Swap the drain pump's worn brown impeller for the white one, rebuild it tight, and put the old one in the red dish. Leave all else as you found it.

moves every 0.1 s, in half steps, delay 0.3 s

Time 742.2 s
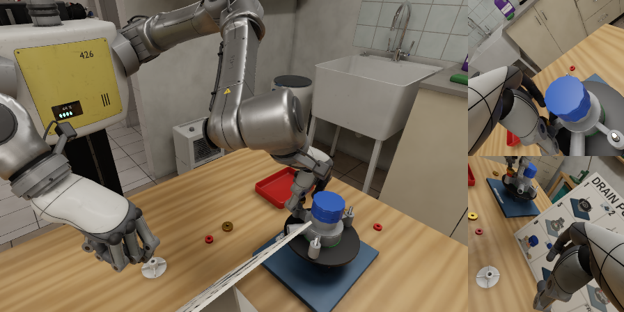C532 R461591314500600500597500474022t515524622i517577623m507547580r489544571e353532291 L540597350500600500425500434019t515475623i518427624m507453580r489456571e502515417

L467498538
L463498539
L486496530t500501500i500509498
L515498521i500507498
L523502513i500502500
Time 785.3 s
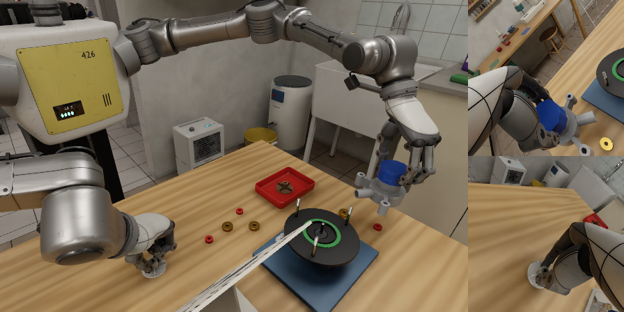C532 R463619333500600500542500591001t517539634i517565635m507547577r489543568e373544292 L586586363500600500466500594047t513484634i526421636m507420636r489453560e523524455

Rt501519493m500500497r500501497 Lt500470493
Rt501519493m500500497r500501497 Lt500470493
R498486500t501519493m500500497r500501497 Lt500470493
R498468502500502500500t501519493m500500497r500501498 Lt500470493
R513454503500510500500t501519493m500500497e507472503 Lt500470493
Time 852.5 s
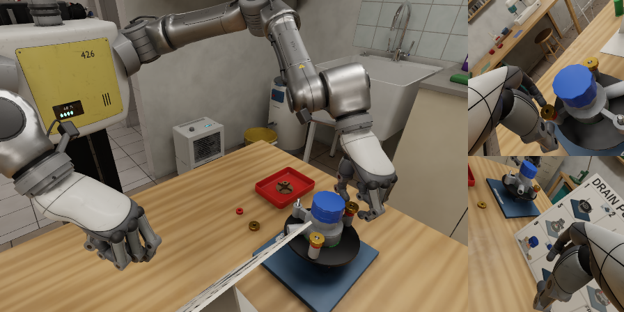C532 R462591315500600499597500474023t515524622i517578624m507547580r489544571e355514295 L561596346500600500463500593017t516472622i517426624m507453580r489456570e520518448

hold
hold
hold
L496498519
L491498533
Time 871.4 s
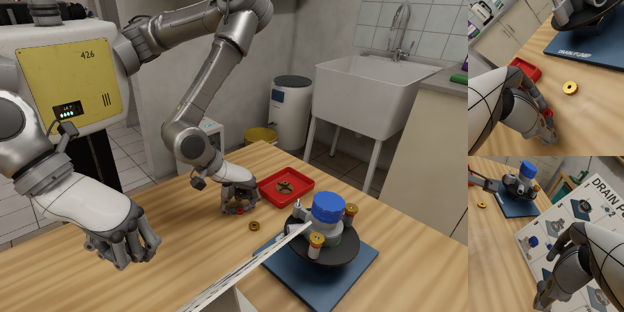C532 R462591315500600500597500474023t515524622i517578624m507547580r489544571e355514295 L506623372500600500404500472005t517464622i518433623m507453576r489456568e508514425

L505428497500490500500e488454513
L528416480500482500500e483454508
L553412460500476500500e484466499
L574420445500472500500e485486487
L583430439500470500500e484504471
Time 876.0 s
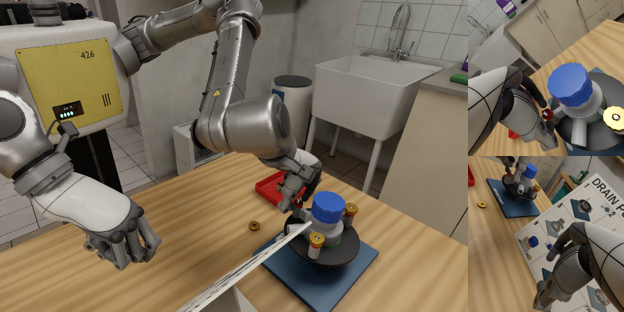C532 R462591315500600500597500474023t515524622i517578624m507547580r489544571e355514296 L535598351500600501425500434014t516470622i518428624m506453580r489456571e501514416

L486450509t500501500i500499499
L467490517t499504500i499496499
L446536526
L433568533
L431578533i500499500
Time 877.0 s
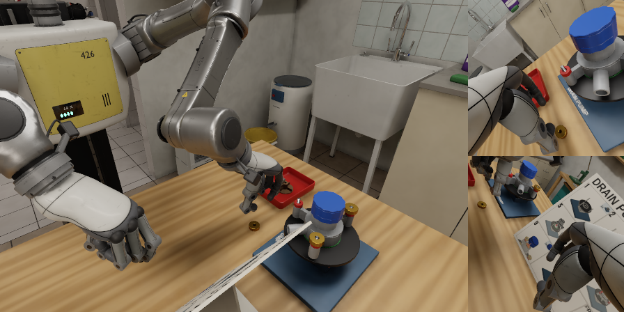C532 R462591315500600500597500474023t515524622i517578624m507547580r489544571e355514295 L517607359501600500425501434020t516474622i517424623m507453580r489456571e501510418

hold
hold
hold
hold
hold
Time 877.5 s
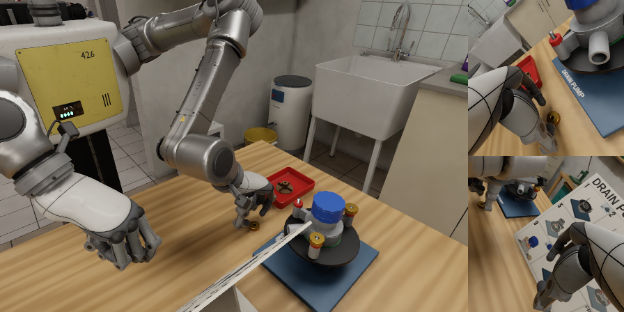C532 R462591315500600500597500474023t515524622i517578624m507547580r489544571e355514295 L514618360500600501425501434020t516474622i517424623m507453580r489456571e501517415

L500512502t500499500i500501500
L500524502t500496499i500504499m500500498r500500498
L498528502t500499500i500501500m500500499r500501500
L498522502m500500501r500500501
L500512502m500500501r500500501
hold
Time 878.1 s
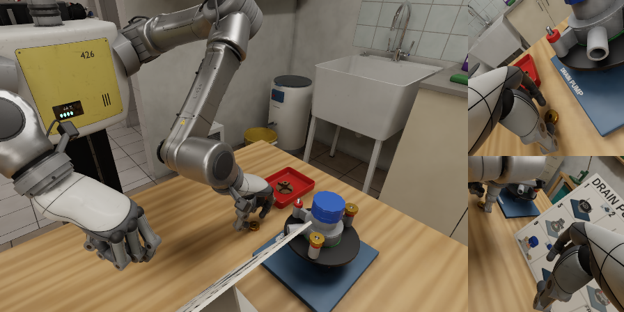C532 R462591315500600499597500474023t515524622i517578624m507547580r489544571e355514295 L514620360500600501425500434018t516473622i517425623m507453580r489456571e501518414

hold
Lt500498500i500501501
Lt501495500i501504501
hold
Lt501495500i501505500
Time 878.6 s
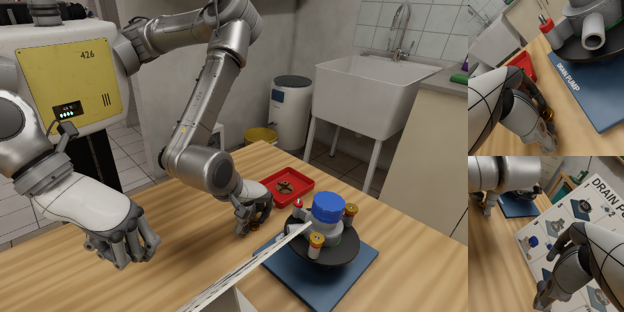C532 R462591315500600499597500474023t515524622i517578624m507547580r489544571e355514295 L514623359500600501425501434018t516473622i517425623m507453580r489457571e502521414

Lt501495500i500505500
Lt500499500i499500500
Lt500498499i500503499m500500499r500500499
Lt500497499i500504499m500500497r500500497
Lt500496499i501505499m500500496r500500497
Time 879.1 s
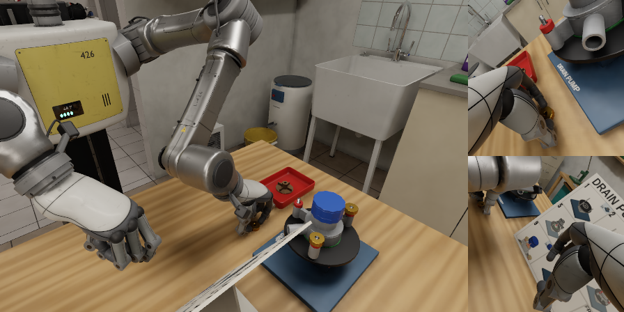C532 R462591315500600500597500474023t515524622i517578624m507547580r489544571e355514295 L514623360500600501425501434010t517467623i518429624m507453580r489457571e502521414

Lt500496499r500500497
Lt500496499m500500497r500500497
Lt500496499m500500497r500500497
Lt500496499m500500497r500499497
L498498502
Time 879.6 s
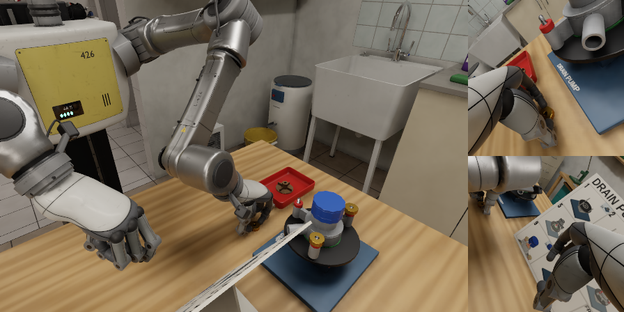C532 R462591315500600500597500474023t515524622i517578624m507547580r489544571e355514295 L514623359500600501425501434010t517467622i518430623m507453576r489457568e502521414

L498488502
L499472504
L501456504t500496499m500499499r500499499
L500442502
L504422499e492456512
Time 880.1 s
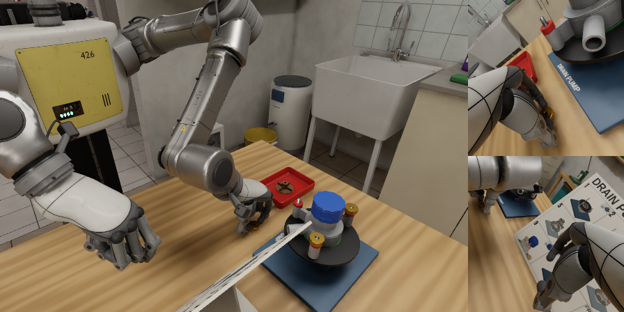C532 R462591315500600500597500474023t515524622i517578624m507547580r489544571e355514295 L514622359500600501425501434010t517467622i518430624m507453573r489456564e502520414

L514404497e491448516
L538406486e492462512
L562418476
L577432469
L577444469
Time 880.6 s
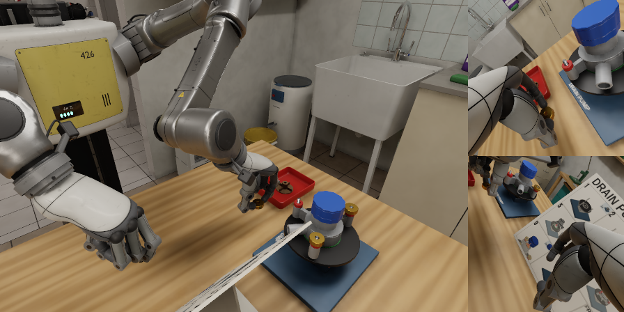C532 R462591315500600500597500474023t515524622i517578624m507547580r489544571e355514296 L516603359500600500425500434010t517467622i518430624m507452572r489455563e501509418

L557476478
L532506489
L514514497
hold
hold
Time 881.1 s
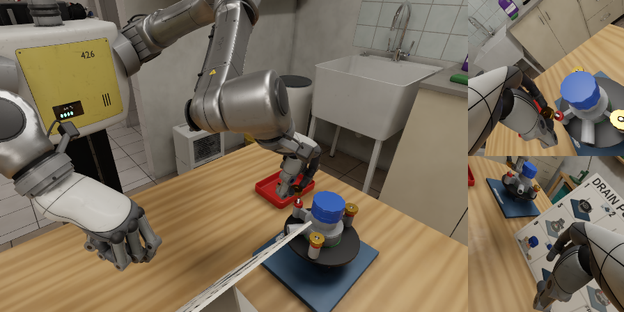C532 R462591315500600500597500474023t515524622i517578624m507547580r489544571e355514295 L534591351499600501425500434010t517467622i518430624m507452572r489455563e500508418

hold
hold
L498502502
L500506502
L501506504
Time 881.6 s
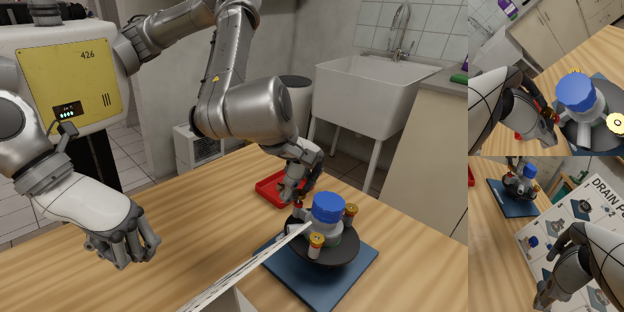C532 R462591315500600499597500474023t515524622i517578624m507547580r489544571e355514296 L535592351500600501425500434010t517467622i518430624m507452572r489455563e500510417

L499506504
L499504504
L498504502t499497499
L500504502t499497499
L500504502t499496499
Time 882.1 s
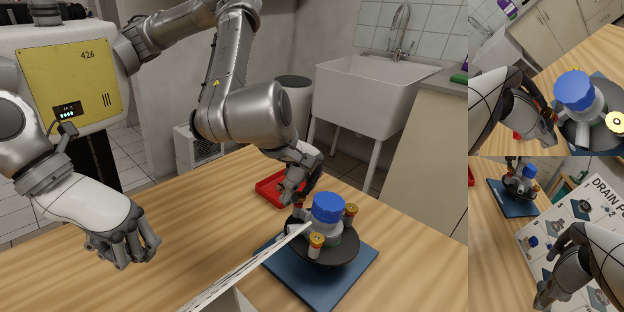C532 R462591315500600500597500474023t515524622i517578624m507547580r489544571e355514296 L535594351500600501425500434010t517467622i518430624m507452572r489455563e501511417

L499502504
hold
hold
Lt499496499
Lt499497499i500503499
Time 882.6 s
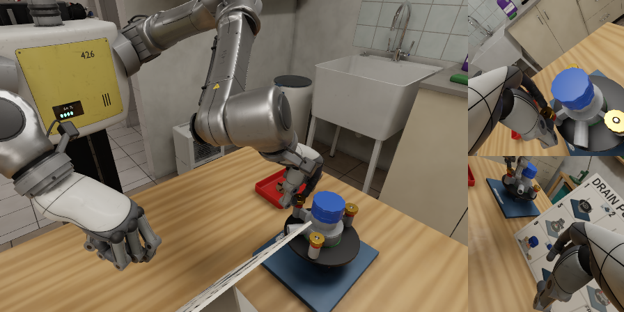C532 R462591315500600500597500474023t515524622i517578624m507547580r489544571e355514295 L535595351500600501425501434010t517467622i518430624m507452572r489455563e501512416

Lt500499500i500501500
Lt500501500i500499500
hold
Lt500501500i500499500
Lt500501500i500499500
Lt500503500i500497500
hold
Lt500503500i500499500m500500502r500501502
Lm500501505r500501505
Lm500500506r500501506
L500502502m500500505r500501505
L499506504m500500503
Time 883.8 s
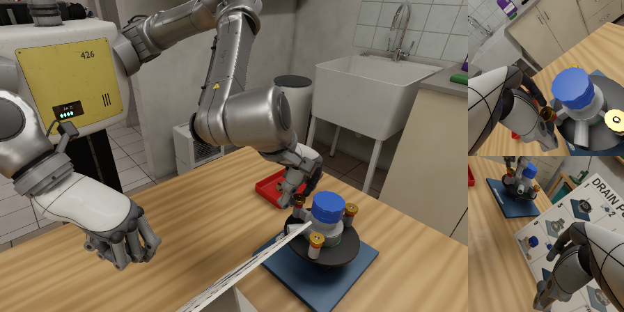C532 R462591315500600500597500474023t515524622i517578624m507547580r489544571e355514296 L535595351500600501425500434016t516471622i518426624m507452572r489455564e501512416

L491504514r500500502
L483500524m500500501r500500501
L486498519m500500501e501492506
L494498511e498498498
hold
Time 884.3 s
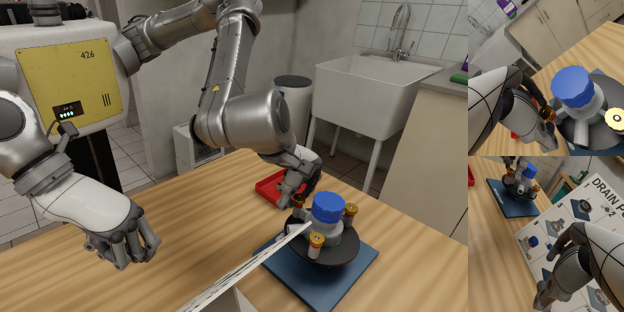C532 R462591315500600500597500474023t515524622i517578624m507547580r489544571e355514295 L534596352500600501425501434017t516472622i518426624m507453579r489456571e501512417

hold
hold
hold
L482498494
L472498485
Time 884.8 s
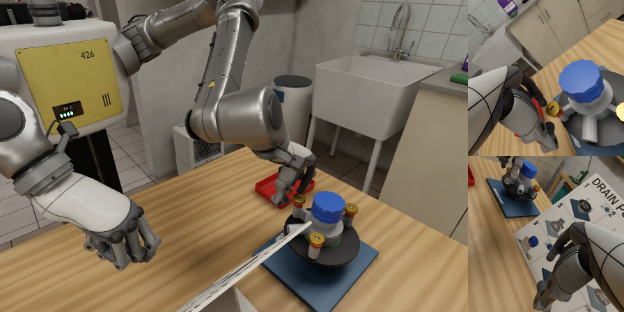C532 R462591315500600500597500474023t515524622i517578624m507547580r489544571e355514296 L532596354500600501425501434017t516472622i518426624m507453580r489456571e501510418

L491498477
L519498473i499500500
L530498467i500503499
L530500467i501509498
L538500496i502511497
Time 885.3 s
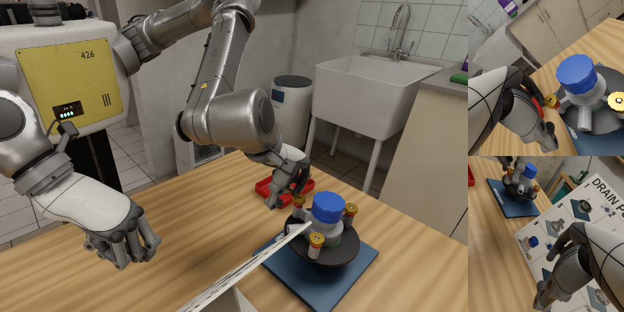C532 R462591315500600499597500474023t515524622i517578624m507547580r489544571e355514295 L529596351500600501425501434018t516472622i517423625m507453580r489456571e500511416

L544498534i502509497e521500522
L523494548i500501499e521482530
L490496541i499498501
L472498541
L470498541t501493499
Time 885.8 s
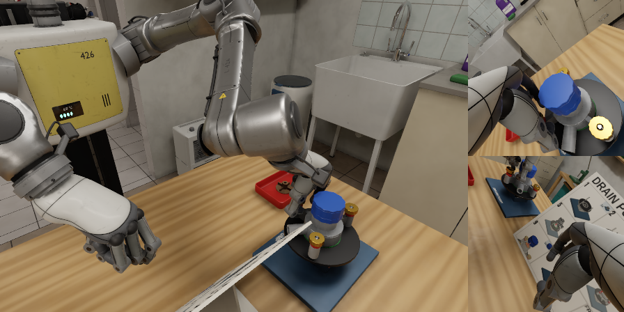C532 R462591314500600500597500474023t515524622i517578624m507547580r489544571e355514295 L539596348500600501425501434015t516472622i518429623m507453580r489456571e500516414

L461498510t501492499
L453500473
L476500456t500499500
L510500461t500501500
L527500466t500502500
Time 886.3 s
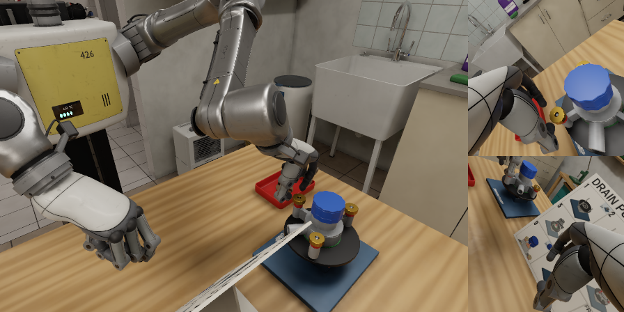C532 R462591315500600499597500474023t515524622i517578624m507547580r489544571e355514295 L533596356501600500425500434016t516472622i517427624m507453580r489456571e502509420

L528502469
L536500498i502510497e501516494
L544498534i502509497e519498523
L522494546i500502499
L490496541i499499501
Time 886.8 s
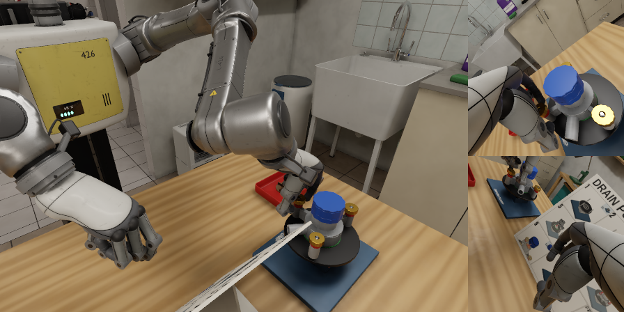C532 R462591315500600499597500474023t515524622i517578624m507547580r489544571e355514296 L535596346500600501425500433019t516472622i517421625m507453580r489456571e498516412

L472498541
L470500541t501493500i500498501
L461498510t501492499i500499500
L453500473t501494499
L476500456t500499500
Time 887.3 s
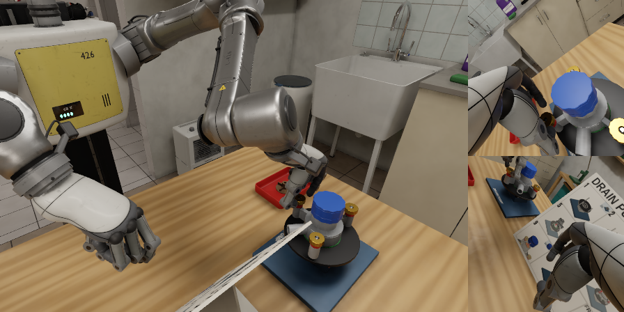C532 R462591314500600500597500474023t515524622i517578624m507547580r489544571e355514296 L536596353500600500425501434022t515478623i518427624m507453580r489456571e502511419

L510500461t500501500
L527498466t500502500
L528500469i502508498e483530469
L536500498t500501500i502510498e501516494
L544498532i501509498e519498523
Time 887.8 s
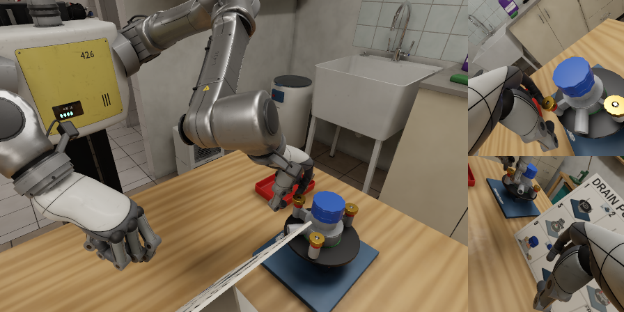C532 R462591315500600500597500474023t515524622i517578624m507547580r489544571e355514296 L531596350500600501425501433019t516471622i516419625m507453580r489456571e500513415

L524496546i500501500e523488532
L490496541
L472498541i499498501
L468498542t501493499
L460498513t501492499
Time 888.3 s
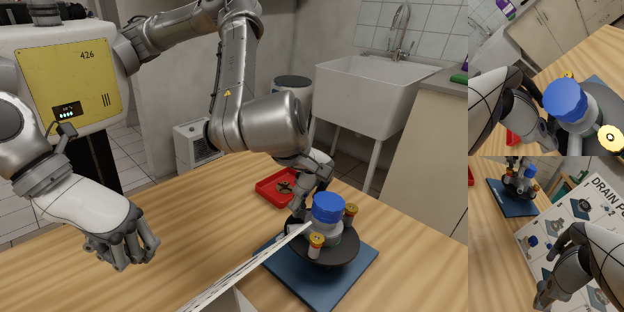C532 R462591314500600500597500474023t515524622i517578624m507547580r489544571e355514295 L540596350500600500425500434017t516474622i518429623m507453580r489456571e501514416

L453500473
L476500456t500499500
L512500461t500501501
L527500466
L530500469t500501500i502508498
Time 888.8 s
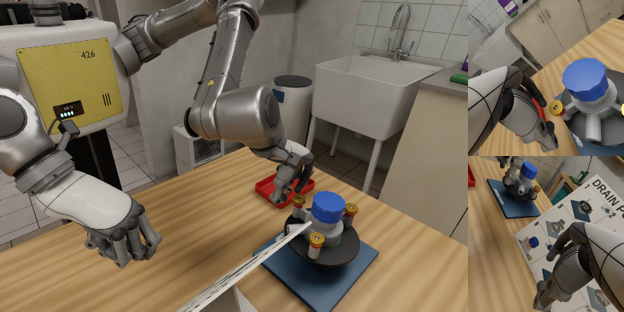C532 R462591315500600499597500474023t515524622i517578624m507547580r489544571e355514296 L530596354500600500425500434015t516471622i517427624m507453580r489456571e501510418

L536500498i502510497e501516494
L544498532i501508497e519498523
L522494546i500501500e523486532
L491496543i500499501e516482525
L472500541i499498501
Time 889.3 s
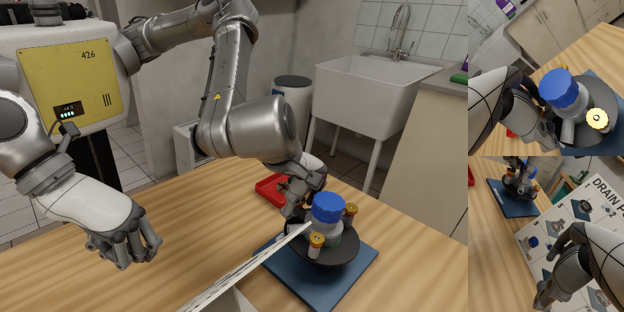C532 R462591314500600500597500474023t515524622i517578624m507547580r489544571e355514296 L537597346500600501425500434016t516472622i518426624m507453580r489456571e499516412

L470498543
L476498520t501492499
L479500490
L484502481t500499500
Lt500501500
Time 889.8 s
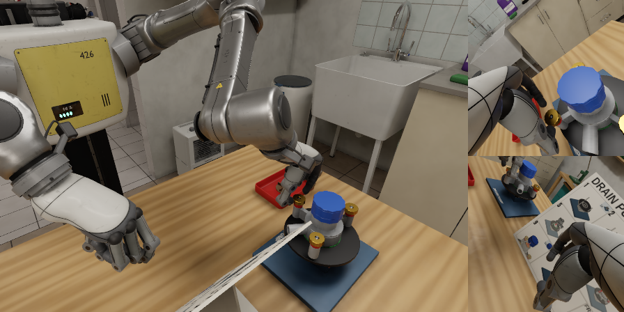C532 R461591314500600500597500474023t515524622i517578624m507547580r489544571e355514295 L535596356501600500425501434020t515475623i517427624m507453580r489456571e503510420

hold
hold
hold
hold
hold
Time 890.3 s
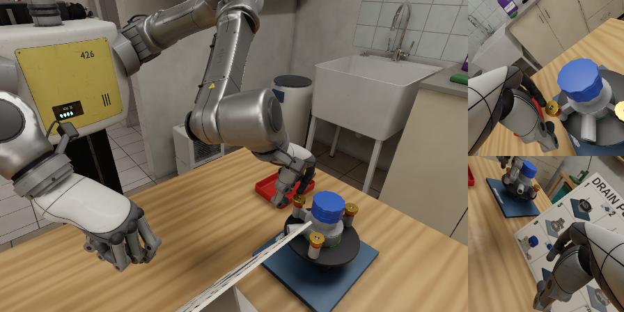C532 R462591314500600500597500474023t515524622i517578624m507547580r489544571e355514295 L532597354500600501425501434016t516472622i517426624m507453580r489456571e502511418

hold
L485498495
L474498485
L491498477
L519498473
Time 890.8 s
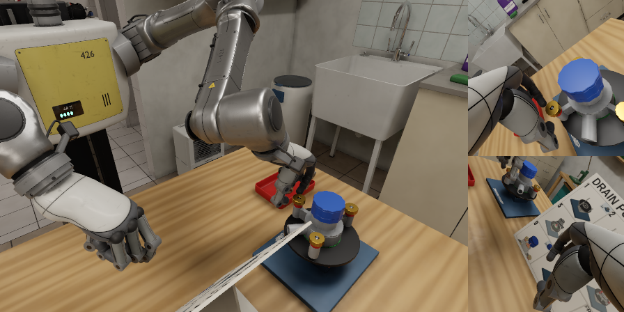C532 R462591315500600500597500474023t515524622i517578624m507547580r489544571e355514295 L532596354500600501425501434016t516472622i517426624m507453580r489456571e502511418

L530498467i501503499
L530500467i501508498
L536500496i502510497e500518490
L544498534i501508498e519498521
L522494546i500501500
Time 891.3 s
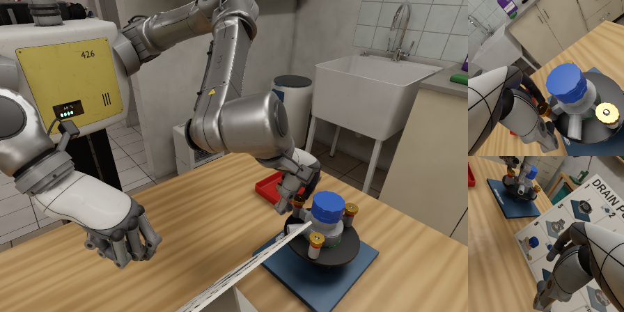C532 R462591315500600499597500474023t515524622i517578624m507547580r489544571e355514295 L534596347500600501425500433020t516472622i516419625m507453580r489456571e499515413

L491496543i500498501
L472498541
L470498541t501493499i500499500
L461498510t501492499
L453500473t501494499
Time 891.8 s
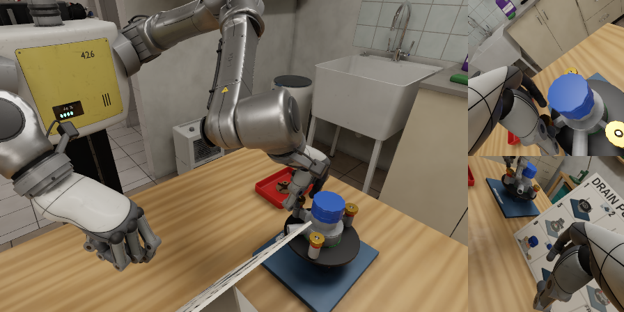C532 R462591314500600500597500474023t515524622i517578624m507547580r489544571e355514295 L537597352500600500425500434022t515478623i518427623m507453580r489456571e502513417

L476500456t500499500
L510500461t500501500
L527498466
L528500469i501508499
L536502498i502510498e500518492
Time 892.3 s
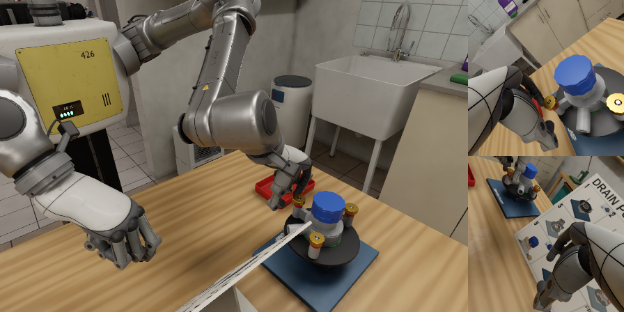C532 R462591315500600500597500474023t515524622i517578624m507547580r489544571e355514296 L530596351500600501425501433018t516471622i517421624m507453580r489456571e500512416

L544498534i501508498e519498521
L522494546i500501500
L490496541
L472498541t500498500i499498501
L468498542t501494500i500499500
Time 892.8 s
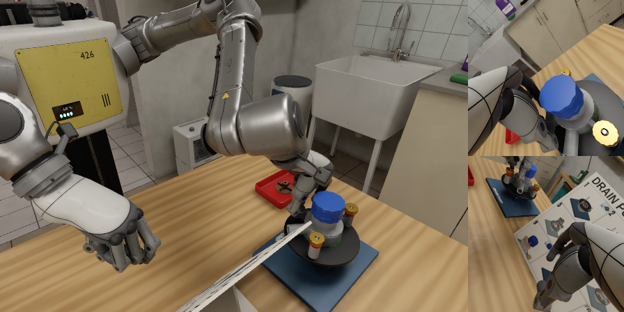C532 R462591314500600500597500474023t515524622i517578624m507547580r489544571e355514295 L540597350500600501425501434015t516472622i518428623m507453580r489456571e500516414

L460498513t501492500i500499500
L453500473
L476502456t500499500
L512500461t500501500e479530461
L529498465e483532467
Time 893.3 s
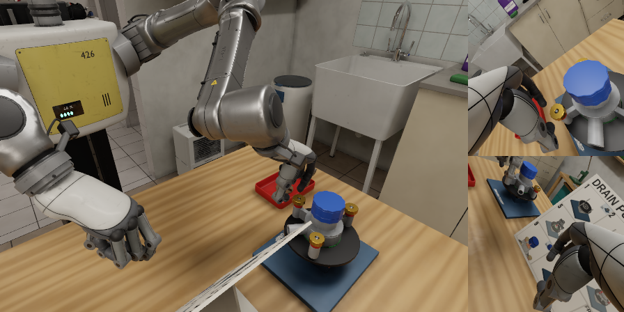C532 R462591315500600499597500474023t515524622i517578624m507547580r489544571e355514295 L532596355500600500425500434016t516472623i518426624m507453580r489456571e503510420

L530500469i501508498e485534468
L536500498i502510498e503520495
L544498534i501508498e523504524
L523496548i500501500e526488533
L491498543i500499500
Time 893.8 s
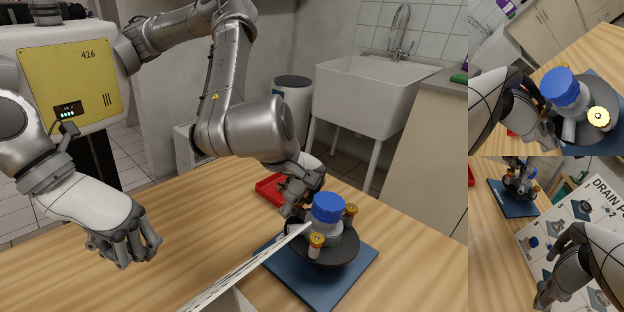C532 R462591315500600499597500474023t515524622i517578624m507547580r489544571e355514296 L535597346499600501425500434017t516472623i517425624m507453580r489456571e498516412

L472498541t500498499
L468498542
L459498511t502492498i500499500
L453500473t501494499
L476500456t500499500
